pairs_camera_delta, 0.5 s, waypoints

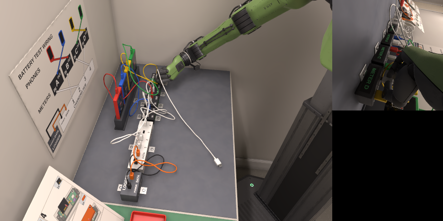R -47 -146 1209, -90 19 40, -18 67 -72, 2, tips 16 35 106, 18 58 109, 6 46 62, -10 43 56. Base. Camera 824, 0 -69 -73

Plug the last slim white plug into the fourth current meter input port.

position x=-1 y=-8 z=-5 rotation rx=+1.4 ry=+1.9 rz=-4.9 grip=+7 thumb thumb_x=+0 thumb_y=-5 thumb_z=+1 index index_x=-1 index_y=+4 index_z=+0 middle middle_x=+0 middle_y=+0 middle_z=+0 ring ring_x=+0 ring_y=+0 ring_z=+1 | base forward=+0 left=+0 turn_left=+0.0
